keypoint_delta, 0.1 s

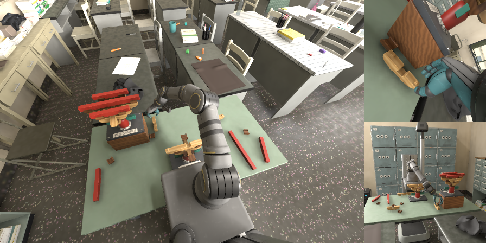R -193 696 540, -5 99 16, -96 0 -28, 35, tips 12 16 104, 18 63 105, 4 64 105. Base. Head -17 55. Camera 766, 0 82 58, 100 0 0

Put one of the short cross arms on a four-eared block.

R497500500510504470510504471t500500500i500500500m500500500 B500500500
